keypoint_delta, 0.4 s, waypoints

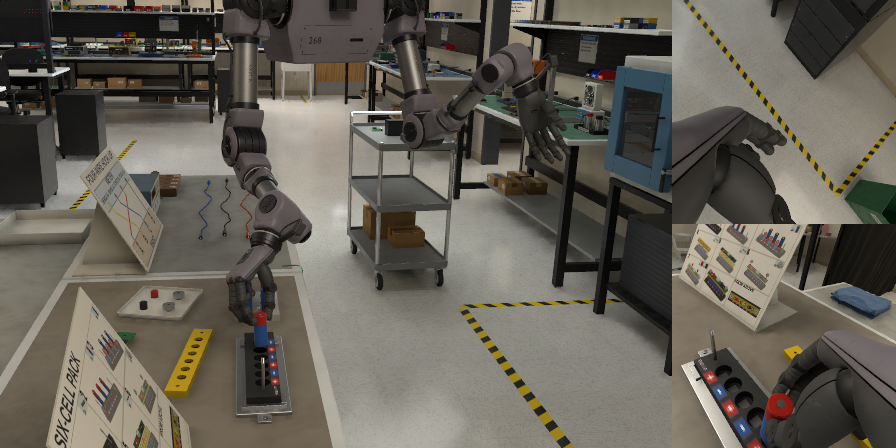R -137 572 1283, 26 91 -32, -79 0 -62, 19, tips 15 30 124, 22 65 125, 5 64 125, -12 43 56, -28 40 51. L 535 283 1665, 39 58 -71, -28 -66 -70, 96, tips 15 12 123, 26 -105 124, 5 -106 125, -16 -106 122, -40 -102 103. Base. Camera 672, 1 29 96, 100 -2 0

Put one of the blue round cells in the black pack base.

R500505500487500491511500510t501510498i500494498m500495498r500500500l500500500 L500500500t500500500
